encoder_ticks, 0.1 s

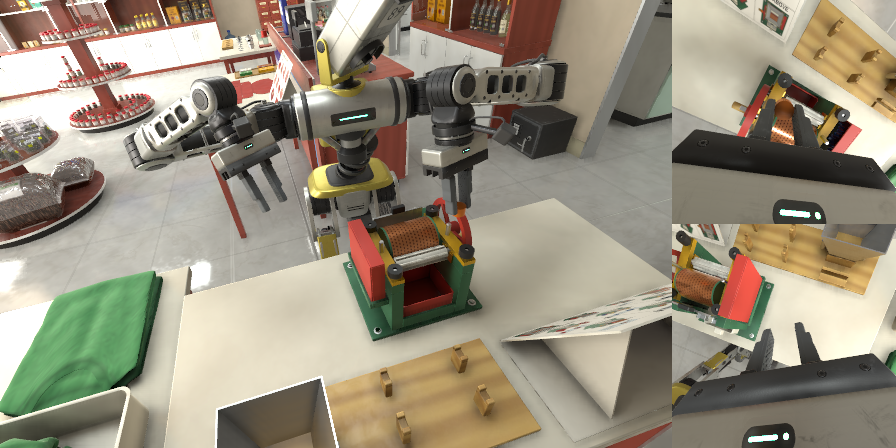R joints 100 69 -66 123 -79 88 21, 400 -221 312, 41 29 -87, 60 -80 1, 31. L joints 107 31 -84 97 -88 101 88, 472 120 277, 24 7 -97, 38 -93 3, 25. Torso joints 378. Base. Camera 933 -147 661, -77 6 -63, 16 98 -11
3185,2830,1302,3443,1149,3052,2282,31,3262,2403,1094,3156,1042,3196,3050,25,378,0,0,2048

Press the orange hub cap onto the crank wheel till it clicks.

3165,2794,1282,3394,1113,3061,2203,28,3241,2466,1124,3200,1061,3157,3056,0,378,0,0,2048
